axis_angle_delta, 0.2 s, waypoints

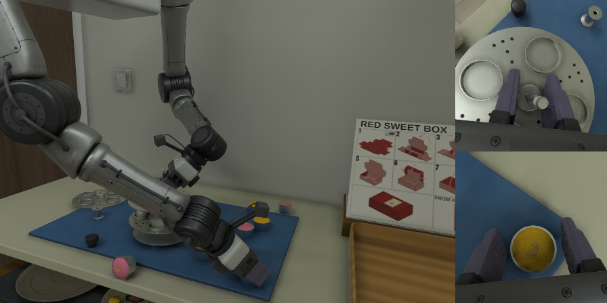R 387 115 44, 35 61 -71, 87 -50 0, 63. L 93 134 138, -48 -52 -71, -74 67 0, 27. Base. Camera 676 -398 426, -56 80 -23, 81 58 4

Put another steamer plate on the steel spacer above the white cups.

right position: 0.0 0.1 0.0; gripper: 4.6
left rotation: 0.93 0.30 -0.21 0.4; gripper: 3.7
base: 0.0 0.0 0.0
